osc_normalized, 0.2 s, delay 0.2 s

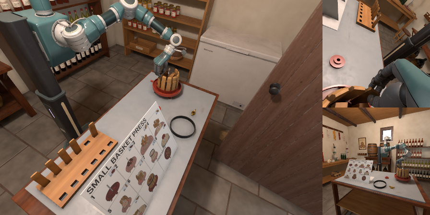R 343 -485 978, -4 1 -100, -91 41 4, 6, tips 15 33 125, 24 55 126, 6 54 125, -10 43 56, -22 41 51. Base. Camera -419 -841 1549, 64 27 -72, 46 -88 8

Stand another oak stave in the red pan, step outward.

[-0.001, 0.004, 0.006, 0.000, 0.000, 0.000, 0.75, 0.001, -0.016, 0.002, 0.000, 0.013, 0.001, 0.000, 0.014, 0.002, 0.000, 0.000, 0.000, 0.000, 0.000, 0.000, 0.000, 0.000, 0.000]
